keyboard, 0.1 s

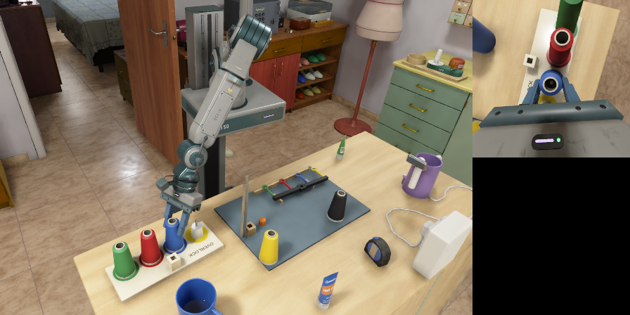R -156 747 703, -24 91 -34, -82 0 57, 43. Base. Camera 839, 2 58 82, 100 -3 0

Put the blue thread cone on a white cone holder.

> z13
